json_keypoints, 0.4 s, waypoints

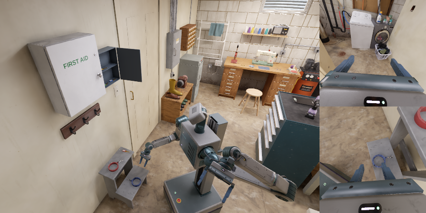R 460 -314 536, 48 30 -83, 57 -82 3, 52. L 327 516 1308, 81 45 -38, 52 -84 11, 110. Camera 694 828 2051, -29 -78 -56, -94 35 0
{"right": {"points": [403.4, -350.0, 635.6, 440.1, -284.4, 535.3, 480.8, -343.7, 537.2]}, "left": {"points": [230.5, 461.8, 1354.4, 361.4, 460.8, 1315.7, 293.3, 570.5, 1300.9]}}

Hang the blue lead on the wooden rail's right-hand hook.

{"right": {"points": [447.8, -353.1, 460.3, 459.0, -283.9, 356.4, 514.0, -330.1, 356.4]}, "left": {"points": [230.7, 461.8, 1354.0, 361.7, 460.8, 1315.6, 293.6, 570.6, 1300.7]}}
